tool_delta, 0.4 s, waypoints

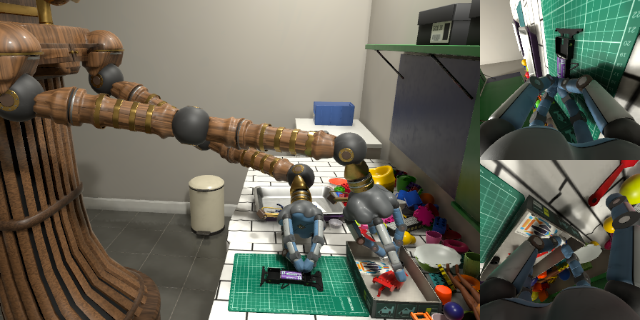R 369 499 789, 39 92 -8, 92 -39 -6, 7, tips 0 -9 179, 115 0 177, 0 17 180, -115 0 177. L 152 515 742, -10 48 -87, -66 62 42, 0, tips 0 5 175, 9 -3 178, 2 -14 179, -7 -5 177. Camera 544, 0 31 95, 100 0 0

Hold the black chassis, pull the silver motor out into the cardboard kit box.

R500498506500500500493t500508495i502500499m500486492r498500499 L489512510499499500500t500481486i462504470m498538471r535505473
